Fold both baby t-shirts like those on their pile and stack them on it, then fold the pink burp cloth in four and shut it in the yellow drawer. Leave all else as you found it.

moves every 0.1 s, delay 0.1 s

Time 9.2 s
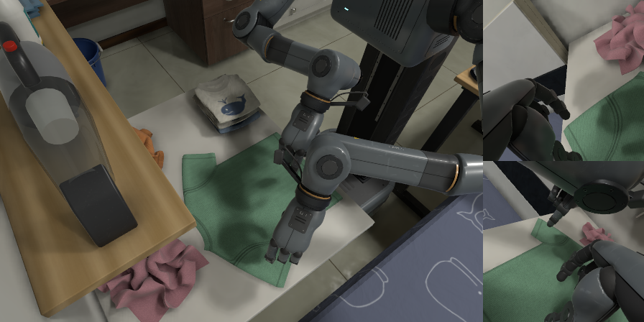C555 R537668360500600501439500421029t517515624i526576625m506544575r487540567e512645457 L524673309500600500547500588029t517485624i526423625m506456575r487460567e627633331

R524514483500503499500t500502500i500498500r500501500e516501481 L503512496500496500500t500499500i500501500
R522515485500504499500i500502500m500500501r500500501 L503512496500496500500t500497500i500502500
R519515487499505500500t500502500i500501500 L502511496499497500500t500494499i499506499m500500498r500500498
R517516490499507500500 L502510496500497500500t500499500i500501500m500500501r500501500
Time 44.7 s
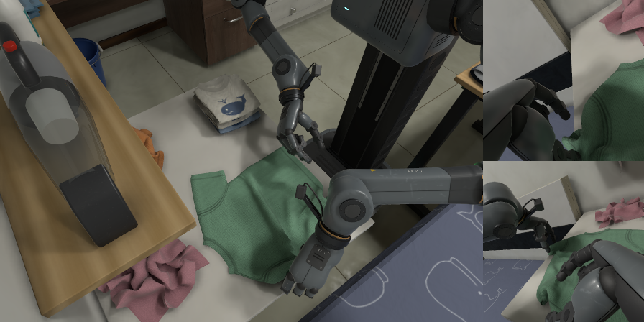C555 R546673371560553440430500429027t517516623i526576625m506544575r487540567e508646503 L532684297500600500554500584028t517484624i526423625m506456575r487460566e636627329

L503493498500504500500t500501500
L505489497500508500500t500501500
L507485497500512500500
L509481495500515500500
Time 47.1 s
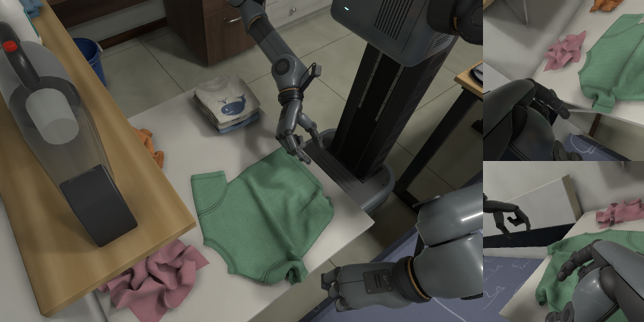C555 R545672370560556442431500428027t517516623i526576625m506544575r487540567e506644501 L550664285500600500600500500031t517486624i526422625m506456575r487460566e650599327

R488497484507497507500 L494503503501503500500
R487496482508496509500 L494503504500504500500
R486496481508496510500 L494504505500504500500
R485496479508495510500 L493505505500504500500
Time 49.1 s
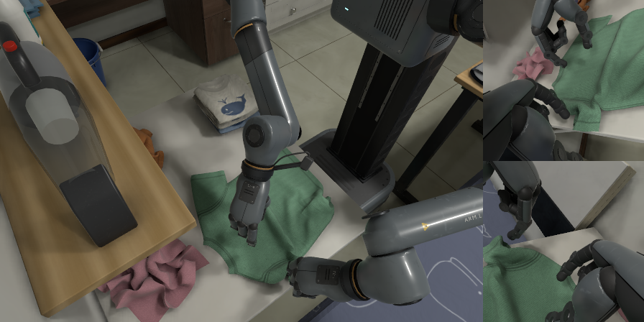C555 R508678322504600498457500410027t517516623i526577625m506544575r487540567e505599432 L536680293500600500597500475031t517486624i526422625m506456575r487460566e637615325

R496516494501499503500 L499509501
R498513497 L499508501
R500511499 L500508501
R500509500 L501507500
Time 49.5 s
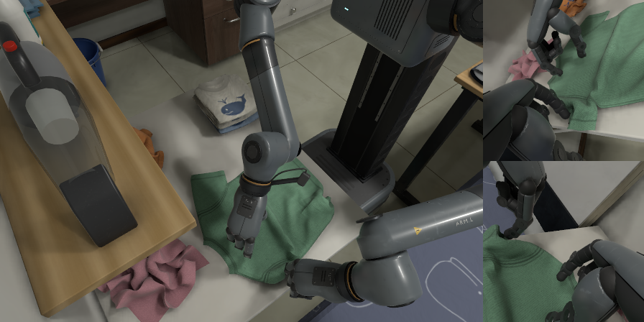C555 R506685319500600500459501409027t517516623i526577625m506544575r487540567e512605427 L536684294500600500597500475031t517486624i526422625m506456575r487460566e635617325

R500508500 L500506500
R500507500 L500505500
R500506501 L500505500
R500505501 L500504500
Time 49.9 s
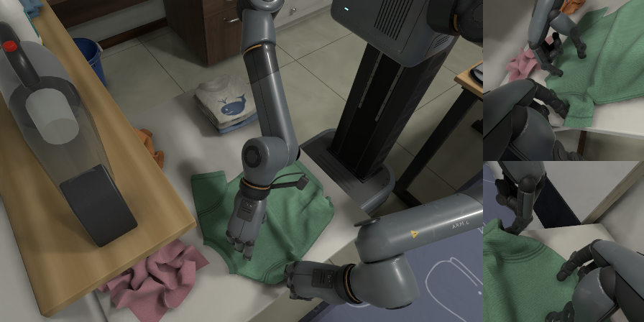C555 R506688319500600500459500409027t517516623i526577625m506544575r487540567e513607426 L536687294500600500597500475031t517486624i526422625m506456575r487460566e635618325

R500504500 L500503500
L500502500
hold
hold
R499503502 Li500499501
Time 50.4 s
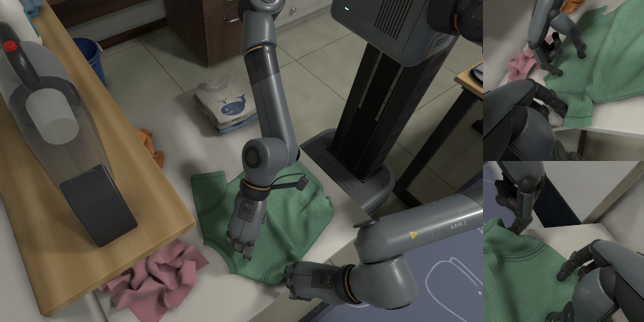C555 R506689319500600500459500409028t516516623i526576625m506544575r487540567e513608426 L536688294500600500597500475031t517486624i526422625m506456575r487460566e635619326

R498503503
R496503505500501500500
R495503506
R494502507i500499499
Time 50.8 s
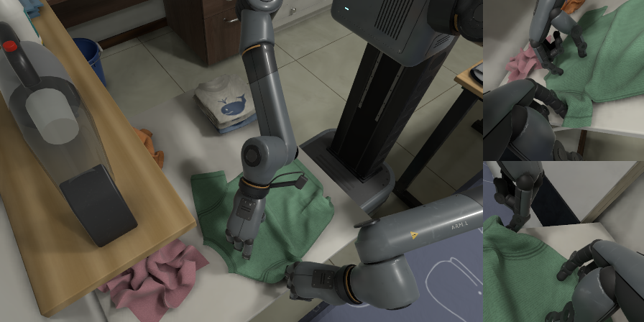C555 R505689320500600499458499409028t517516623i526577625m506544575r487540567e512608427 L536688294500600500597500475031t517486624i526422625m506456575r487460566e635619326

R494502507
R493502507501501500500t500499501 Li500498500
R493502507
R492502508
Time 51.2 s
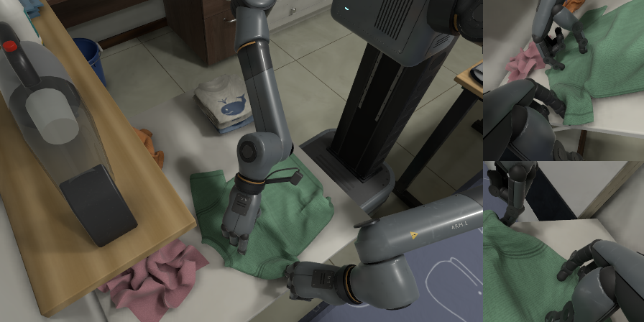C555 R503689323500600500457500410027t517517624i526576624m506544575r487540567e509608429 L536688294500600500597500475031t517486624i526422625m506456575r487460566e635619326

R491502508i500500501e493496506
R492502508500501500500e493497506
R492502508t499499500e493497506 Le500497499
R493502508 Li500498500
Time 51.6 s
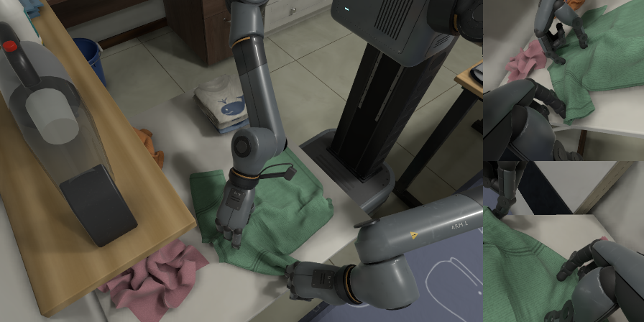C555 R500689326500600500456500410027t518516624i526576625m506544575r487540567e506606432 L536688294500600500597500475031t517486624i526421625m506456575r487460566e635619326

R492502508
R493502508t499499499
R493502507500501500500 L500502500
R494502506
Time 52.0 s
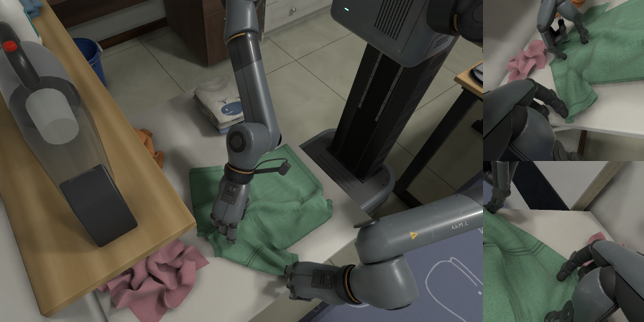C555 R497689329500600500456500410027t517516624i526576625m506544575r487540567e503605435 L536688293500600500597500475031t517486624i527420625m506456575r487460566e635618325

R494502506t499499500
R495502505
R496502504501501500500 Li500500499
Rt499500500i500500499 L500503500
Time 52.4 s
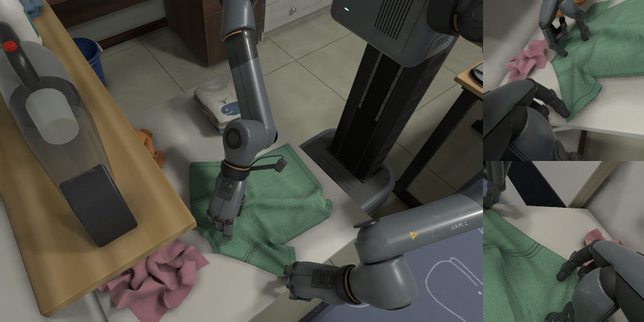C555 R495689331500600499456499410028t517516623i526576625m506544575r487540567e502605437 L536688294500600500597500475032t517486624i527420625m506456575r487460566e635618325

Li500501500
hold
Li500502501
R499501501t500503500i500498500 L501501500
R499498501t501507500i500494500m500500497r500500497 L501499500
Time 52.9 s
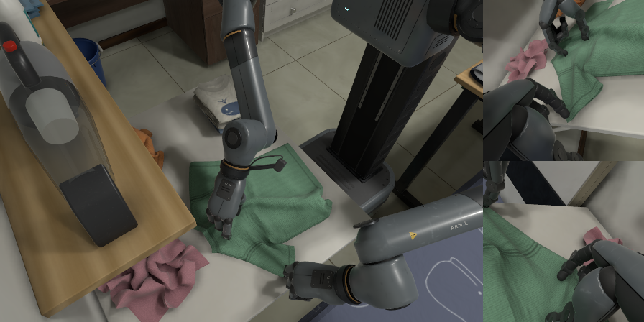C555 R495689331500600500455500411028t517516623i526577624m506544575r487540567e502605437 L536688294500600500597500475031t517486624i527420625m506456575r487460566e634618325

R499495501t501507500i500494500 L501496500i500502500
R499492500m500500497r500500497 L500492500
R500490501500501500500t500503500i500497500m500500497r500500497 L500489501
R501489502t499495500i500504501m500500503r500500503 L501488501i500499500
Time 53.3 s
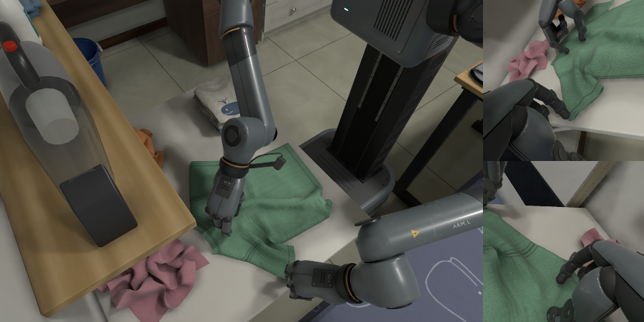C555 R494686332500600500455500411018t518523623i526571624m506544571r487540563e501604438 L536686294500600500597500475031t517486624i526422625m506456575r487460566e635617325

R501489503500501500500t499493500i500506501 L502488501
R500490503500502500500 L503488502
R500490504 L503489503
R502490507500501500500 L504490505
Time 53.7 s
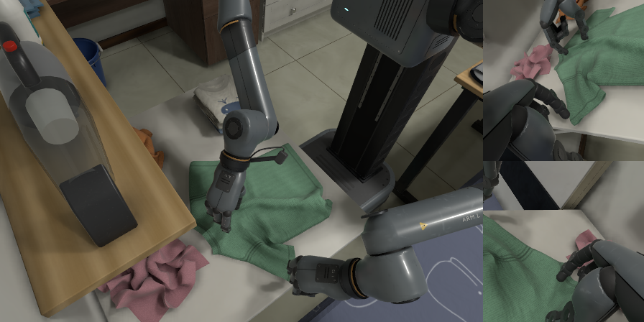C555 R495682333500600500452500412027t517517623i526576625m506544575r487540567e499601439 L537681294500600500597500475031t517486624i526421625m506456575r487460566e637615325

R504491510500502500500e494489507 L506491508
R508492517500503500500 L508492513
R511492524 L511492519
R516493530500502500500 L513492526
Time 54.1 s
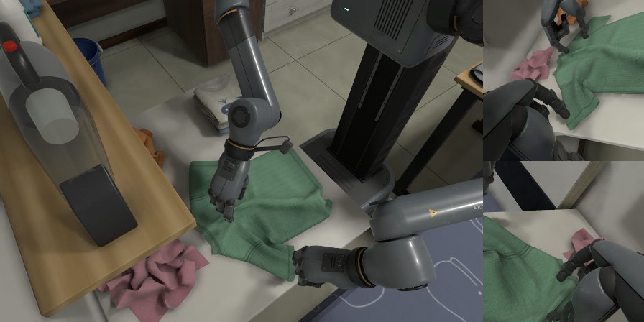C555 R497679337500600500450500413027t517516623i526576625m506544575r487540567e496597443 L539677297500600500597500475031t517486624i526421625m506456575r487460566e641611325

R519493535500503500500 L515492531
R521494538501503499500e488492525 L517494535
R522495539501503499500e489492524 L518495536
R522496537501504500500e491495521 L517496534
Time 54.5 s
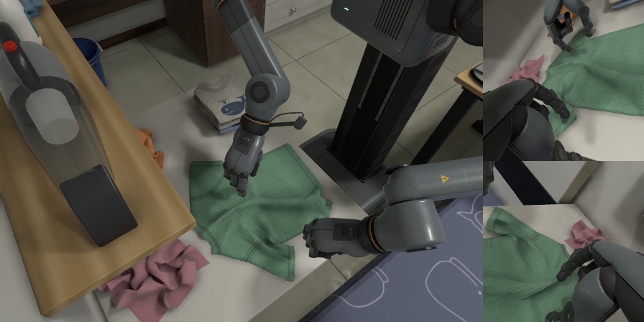C555 R505675354500600499446500416027t517516623i526576625m506544575r487540567e490594454 L546674312500600500597500475031t517486624i526421625m506456575r487460566e651603327

R521499535501504500500e494497518 L516498531
R519501531501504500500e494499514 L515500529
R518504529501505499500e496503512 L515502527
R518506528501506499500e497506509 L516505526
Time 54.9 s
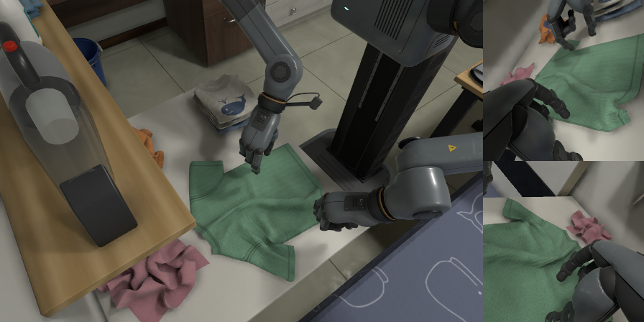C555 R514675368500600500441499419027t517516623i526576625m506544575r487540567e487593462 L553673325500600500597500475031t517486624i526421625m506456575r487460566e657592330

R518508527500506500500e498507506 L516507526
R517510525500506500500 L515508525
R516510522501506500500 L513509523
R513511519501505500500 L511510519
